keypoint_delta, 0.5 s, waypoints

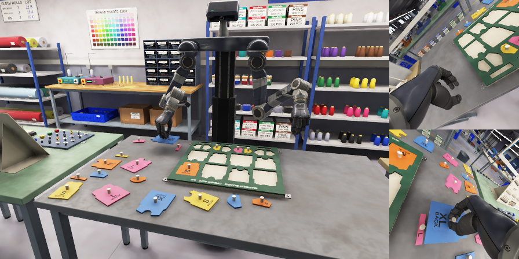R -159 441 1169, -1 100 0, -63 0 -78, 4, tips 16 36 124, 24 54 125, 7 57 126, -10 40 60, -21 40 54. L 497 394 1101, 0 100 0, 26 0 97, 21, tips 15 -28 125, 23 -65 125, 6 -65 125, -10 -41 66, -21 -39 60. Base. Camera 513, 0 33 94, 100 1 0

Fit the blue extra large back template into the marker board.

R617495441487501501509501500t500508498i500498499m500495498r500501499l500500499 L500500500499501495501501504t500499499i500501500m500501500r500500500l501500500 B500500500
